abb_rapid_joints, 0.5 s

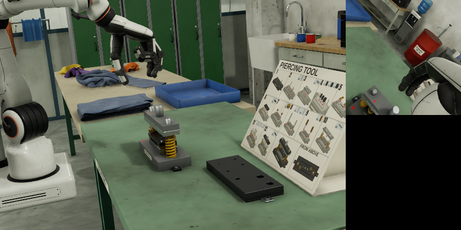R joints 49 -21 111 14 87 -98, 413 -182 267, 8 1 -100, 95 28 8, 72, tips 21 19 176, 34 113 178, 9 113 178, -14 57 94, -30 55 84. Torso joints 397. Base. Camera 129 -1501 469, 27 93 -24, 95 -30 -9
MoveAbsJ [49.3,-20.8,111.5,13.8,87.0,-97.7], vmax, fine, tool0;
g_MoveTo 72.3;
Set_thumb [21.2,19.5,176.2];
Set_index [33.6,112.7,177.9];
Set_middle [8.7,113.4,177.6];
Set_ring [-13.7,56.8,93.9];
Set_little [-30.1,55.4,84.5];
Set_torso [397.2];
Set_base [0.0,0.0,0.0];

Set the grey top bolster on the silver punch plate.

Stop;
